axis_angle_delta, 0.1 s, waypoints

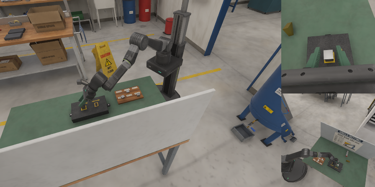R 936 -7 101, 63 -31 -71, -44 -90 0, 39. Base. Camera 1087 706 816, -49 -49 -72, -70 71 -1

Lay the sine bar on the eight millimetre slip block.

position: -0.8 -0.4 1.2; rotation: 0.04 -1.00 0.04 0.3
base: 0.0 0.0 0.0
